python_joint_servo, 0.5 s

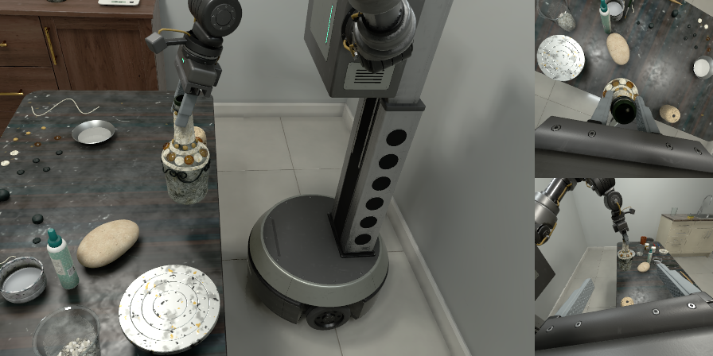R joints 68 36 -27 125 -65 14 -97, 447 -58 1168, 5 96 -28, 98 1 22, 110. L joints -30 135 38 125 -61 10 -10, 487 370 1052, 33 6 -94, 20 -98 0, 37. Torso joints 669. Camera 439 1081 1505, -14 -75 -65, -99 12 7
right.servo_j([1.188, 0.623, -0.479, 2.181, -1.138, 0.252, -1.697])
right.gripper.move(0.110)
left.servo_j([-0.524, 2.356, 0.665, 2.181, -1.071, 0.182, -0.168])
left.gripper.move(0.037)
torso.move(0.669)

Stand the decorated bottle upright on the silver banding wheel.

right.servo_j([1.187, 0.624, -0.478, 2.183, -1.137, 0.253, -1.696])
left.servo_j([-0.428, 2.206, 0.513, 1.933, -1.172, 0.227, -0.461])
left.gripper.move(0.028)
